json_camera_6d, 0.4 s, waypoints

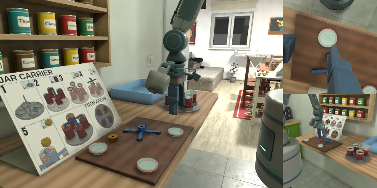R 119 62 772, 1 97 26, -48 23 -85, 67. Base. Camera 361, 0 -97 -25
{"arm": {"position": [0.119, 0.062, 0.772], "rotation": [0.878, 0.114, -0.464, -0.478, 0.229, -0.848], "gripper": 0.067}, "base": [0.000, 0.000, 0.000]}

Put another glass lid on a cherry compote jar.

{"arm": {"position": [0.114, 0.108, 0.759], "rotation": [0.879, 0.112, -0.463, -0.476, 0.219, -0.852], "gripper": 0.067}, "base": [0.000, 0.001, 0.000]}
